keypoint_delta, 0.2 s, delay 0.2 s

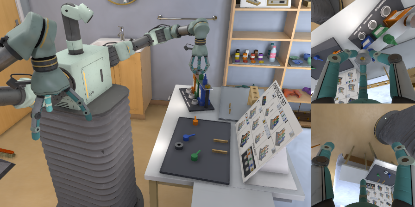R -279 362 601, 0 100 0, 38 0 93, 142, tips 0 -82 147, 71 41 147, -71 41 147. L 231 510 1345, 1 100 0, 16 0 99, 34, tips 0 25 146, 21 -12 147, -22 -12 146. Base. Camera 1537, -1 47 88, 100 2 0

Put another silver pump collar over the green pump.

R500500500t500500500 L530493585483501484519501516t500490496i487507494m512507494 B500500500
